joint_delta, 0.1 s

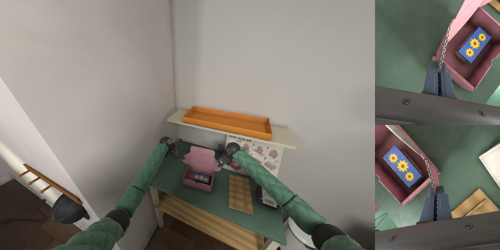R joints 36 31 -41 92 50 -82 -10, 842 -181 171, 22 25 -94, 73 -69 -2, 2. L joints 33 12 -20 76 52 -84 -55, 908 96 164, 15 -57 -81, -96 -27 2, 2. Torso joints 925. Base. Camera 157 5 909, 86 6 -51, 7 -100 0

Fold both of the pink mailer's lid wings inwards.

R484490509521449492611498 L469495509549446531601498 B500500500
